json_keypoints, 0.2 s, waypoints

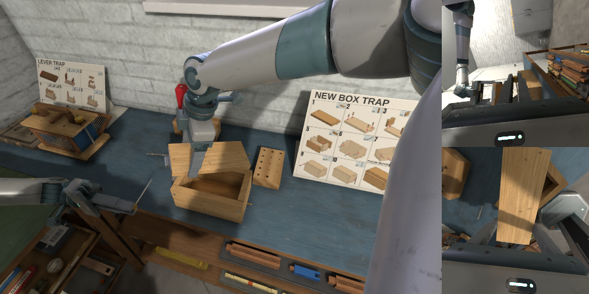R 580 49 202, -1 28 -96, -84 -52 -15, 94. L 444 187 96, 5 -100 0, 0 0 -100, 12. Base. Camera 226 -168 636, 67 24 -70, 30 -95 -4
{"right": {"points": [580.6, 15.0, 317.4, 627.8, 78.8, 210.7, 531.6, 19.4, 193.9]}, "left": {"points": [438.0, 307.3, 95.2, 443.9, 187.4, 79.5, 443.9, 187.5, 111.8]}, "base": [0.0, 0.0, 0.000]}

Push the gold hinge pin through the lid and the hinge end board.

{"right": {"points": [590.0, 31.0, 282.9, 641.3, 57.8, 165.5, 540.1, 32.8, 162.0]}, "left": {"points": [437.8, 307.0, 95.6, 443.7, 187.2, 85.9, 443.7, 187.2, 105.9]}, "base": [-0.1, 0.0, 0.000]}
